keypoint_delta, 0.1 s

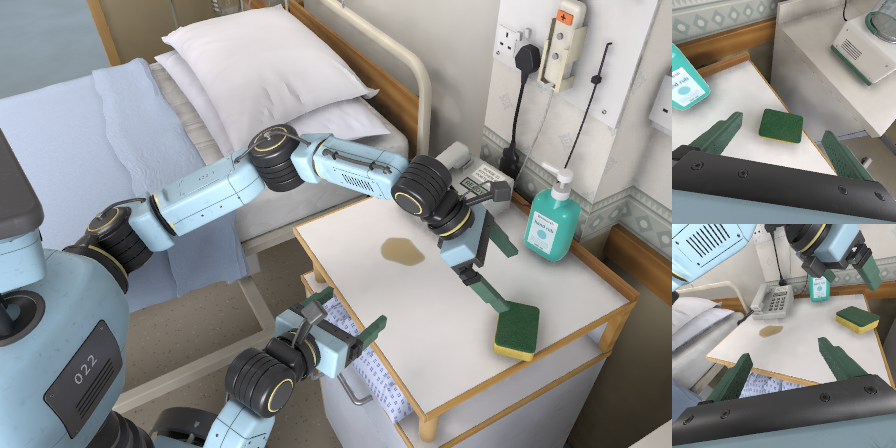R -18 691 536, 58 29 76, 80 0 -60, 92. L 225 676 578, 64 73 -23, -33 -1 -94, 110. Camera 812, -4 69 73, 100 6 0

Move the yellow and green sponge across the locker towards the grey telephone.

R500518500 L500518500
